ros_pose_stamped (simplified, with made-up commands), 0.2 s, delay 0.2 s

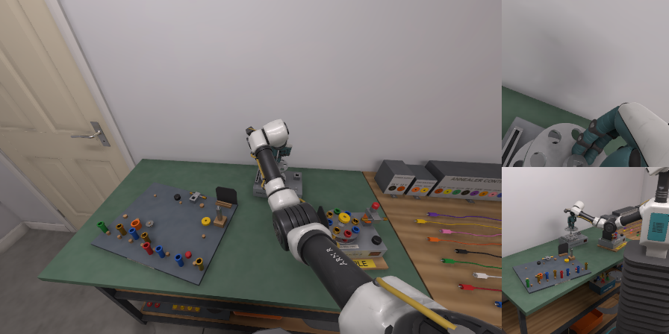R 660 -390 1020, 0 1 -100, 71 -70 0, 22, tips 14 23 125, 24 61 127, 6 60 126, -10 43 56, -22 41 51. Base. Head -22 38. Camera 77 -36 1524, 72 -29 -62, -38 -93 0
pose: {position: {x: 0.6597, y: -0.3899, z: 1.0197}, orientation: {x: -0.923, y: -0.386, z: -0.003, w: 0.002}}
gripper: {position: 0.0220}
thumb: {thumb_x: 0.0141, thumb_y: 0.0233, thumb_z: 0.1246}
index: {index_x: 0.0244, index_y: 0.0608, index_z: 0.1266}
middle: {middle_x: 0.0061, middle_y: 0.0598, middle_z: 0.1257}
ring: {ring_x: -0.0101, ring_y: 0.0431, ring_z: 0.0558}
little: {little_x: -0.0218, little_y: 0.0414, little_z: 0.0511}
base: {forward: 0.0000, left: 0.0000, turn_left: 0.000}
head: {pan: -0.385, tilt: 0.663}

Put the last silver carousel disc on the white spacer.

pose: {position: {x: 0.6637, y: -0.3887, z: 1.0008}, orientation: {x: -0.936, y: -0.351, z: -0.011, w: -0.006}}
gripper: {position: 0.0073}
thumb: {thumb_x: 0.0168, thumb_y: 0.0430, thumb_z: 0.1198}
index: {index_x: 0.0217, index_y: 0.0478, index_z: 0.1222}
middle: {middle_x: 0.0059, middle_y: 0.0533, middle_z: 0.1231}
ring: {ring_x: -0.0102, ring_y: 0.0434, ring_z: 0.0555}
little: {little_x: -0.0213, little_y: 0.0410, little_z: 0.0516}
